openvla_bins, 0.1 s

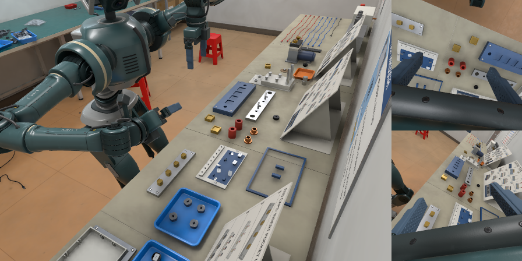R -96 -40 822, 42 -30 86, 73 -45 -52, 110. L 5 -259 1013, 3 80 60, 39 -56 73, 110. Base. Camera 725, -3 -80 -60

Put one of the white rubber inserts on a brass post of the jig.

135 135 136 134 127 129 255 128 128 128 128 128 128 255 128 128 128
